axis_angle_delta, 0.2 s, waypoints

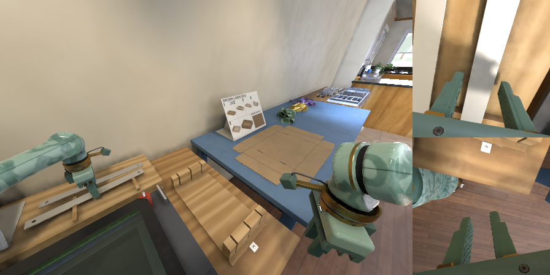R 342 -231 191, 0 1 -100, 92 -39 0, 24. L 557 435 91, 0 0 -100, -74 -68 0, 47. Base. Head 0 30. Camera 197 0 535, 87 0 -50, 0 -100 0

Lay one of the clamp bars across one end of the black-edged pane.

right position: 0.0 0.0 0.0
left position: 0.1 0.0 -0.5; rotation: -0.04 -0.88 -0.48 0.1
base: 0.0 0.0 0.0
